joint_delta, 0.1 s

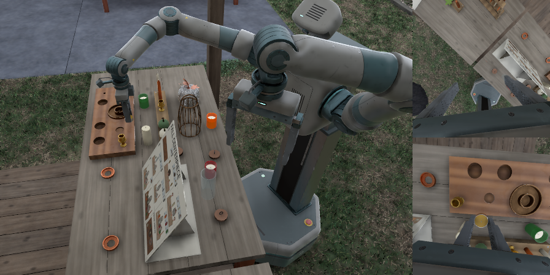R joints 108 56 -117 86 -77 78 -126, 653 -418 125, -1 1 -100, -46 -89 0, 36. L joints 151 30 -129 76 -44 103 -118, 581 319 521, 0 0 -100, 50 -87 -1, 128. Torso joints 684. Base. Camera 980 686 1065, -41 -59 -70, -83 55 2

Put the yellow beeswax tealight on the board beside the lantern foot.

R447474505394501473423490 L500500500500501500500500 B500500500
